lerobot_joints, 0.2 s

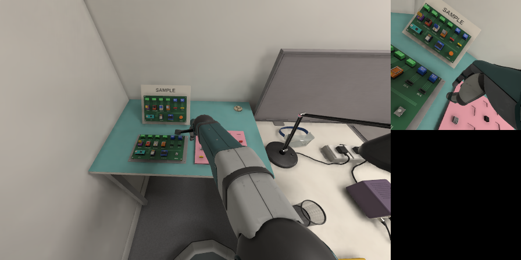R joints -95 34 83 24 17, -21 672 68, -18 3 -98, 15 99 0, 9, tips 15 29 124, 15 64 125, 6 43 74. Torso joints 477. Base. Head 83 49. Camera -51 250 605, 7 65 -76, 99 -11 0
{"j1.pos": -94.9, "j2.pos": 34.2, "j3.pos": 83.2, "j4.pos": 24.5, "j5.pos": 16.9, "grip.pos": 9, "thumb_x.pos": 15.1, "thumb_y.pos": 29.4, "thumb_z.pos": 124.2, "index_x.pos": 15.2, "index_y.pos": 63.8, "index_z.pos": 125.1, "middle_x.pos": 6.3, "middle_y.pos": 43.1, "middle_z.pos": 74.3, "t1.pos": 476.9, "forward.pos": 0.0, "left.pos": 0.0, "turn_left.pos": 0.0, "pan.pos": 83.4, "tilt.pos": 49.3}

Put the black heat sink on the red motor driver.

{"j1.pos": -93.1, "j2.pos": 33.6, "j3.pos": 83.9, "j4.pos": 24.4, "j5.pos": 15.0, "grip.pos": 11, "thumb_x.pos": 15.0, "thumb_y.pos": 28.8, "thumb_z.pos": 124.7, "index_x.pos": 15.0, "index_y.pos": 64.0, "index_z.pos": 125.1, "middle_x.pos": 6.3, "middle_y.pos": 43.1, "middle_z.pos": 74.4, "t1.pos": 477.0, "forward.pos": 0.0, "left.pos": 0.0, "turn_left.pos": 0.0, "pan.pos": 83.5, "tilt.pos": 49.4}
